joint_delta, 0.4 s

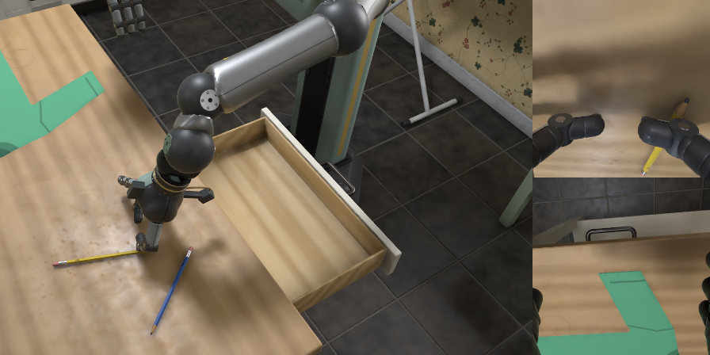R joints 137 -15 -133 55 -77 68 58, 578 36 1032, 0 0 -100, 0 100 0, 126, tips 0 -75 145, 23 74 147, 0 74 147, -23 74 147. L joints -64 140 43 51 -51 40 4, 740 456 869, 35 -20 -91, 34 94 -8, 24, tips 0 22 128, 23 -103 129, 0 -20 131, -23 -103 129. Torso joints 548. Camera 936 1043 1709, -42 -52 -75, -83 55 8

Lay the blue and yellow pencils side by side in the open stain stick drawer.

R500502504503499496501500 L504520425422574600520501t500500500i500500500m500500500r500500500 T501
